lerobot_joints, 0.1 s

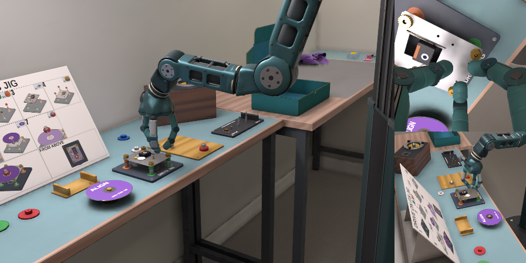R joints 19 11 88 -12 -61 -162, 480 -159 72, 0 0 -100, -82 57 0, 21, tips 0 -19 153, 17 10 153, -17 10 153. Torso joints 831. Base. Camera 272 1090 543, 8 -94 -32, -100 -7 -3
{"j1.pos": 19.1, "j2.pos": 10.7, "j3.pos": 88.4, "j4.pos": -11.6, "j5.pos": -60.7, "j6.pos": -161.9, "grip.pos": 15, "thumb_x.pos": 0.0, "thumb_y.pos": -18.9, "thumb_z.pos": 152.5, "index_x.pos": 16.5, "index_y.pos": 9.6, "index_z.pos": 152.5, "middle_x.pos": -16.6, "middle_y.pos": 9.6, "middle_z.pos": 152.6, "t1.pos": 830.8, "forward.pos": 0.0, "left.pos": 0.0, "turn_left.pos": 0.0}

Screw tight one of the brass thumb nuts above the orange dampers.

{"j1.pos": 18.9, "j2.pos": 11.4, "j3.pos": 87.1, "j4.pos": -11.9, "j5.pos": -60.4, "j6.pos": -161.5, "grip.pos": 15, "thumb_x.pos": 0.0, "thumb_y.pos": -19.4, "thumb_z.pos": 152.9, "index_x.pos": 16.1, "index_y.pos": 9.9, "index_z.pos": 152.5, "middle_x.pos": -17.3, "middle_y.pos": 9.8, "middle_z.pos": 152.5, "t1.pos": 830.8, "forward.pos": 8.7, "left.pos": 0.0, "turn_left.pos": 0.0}
